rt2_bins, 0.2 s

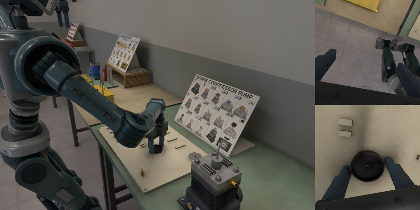R 423 -268 14, -1 0 -100, 97 26 -1, 65. L 283 396 512, 0 0 -100, 0 -100 0, 110. Base. Camera -95 -960 605, 55 73 -40, 80 -60 0

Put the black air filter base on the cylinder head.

0 128 128 128 128 128 128 111 128 128 128 128 128 128 0 128 128 128
